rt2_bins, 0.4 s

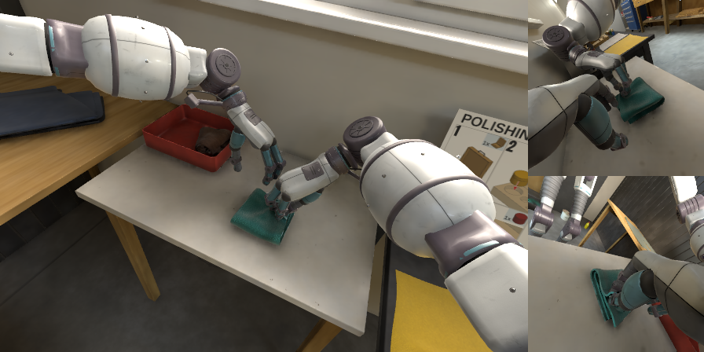R 738 -86 38, 2 27 -96, -70 69 17, 0, tips 22 47 154, 30 66 156, 6 62 153. L 793 24 74, -8 -8 -99, 8 99 -9, 70, tips 21 -13 154, 29 -103 155, 6 -103 155. Base. Camera 335 -158 514, 70 23 -68, 40 -91 11

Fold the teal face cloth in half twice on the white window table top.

0 128 129 125 128 128 128 255 128 128 128 128 128 128 128 128 128 128 128 128 128 128 128 105 128 128 128 128 128 128 128 128 128 128 128 128
